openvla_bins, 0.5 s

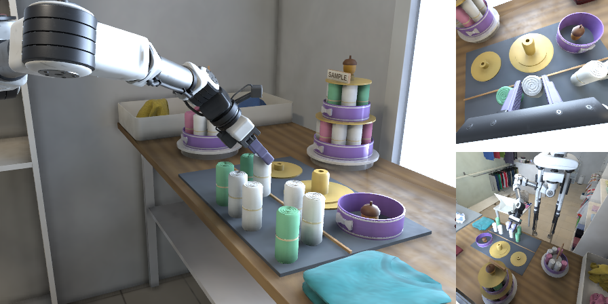R 80 8 1016, 62 64 45, 35 28 -89, 40. Base. Camera 449, 0 -95 -31

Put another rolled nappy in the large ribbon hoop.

115 46 133 128 128 128 70 128 128 128
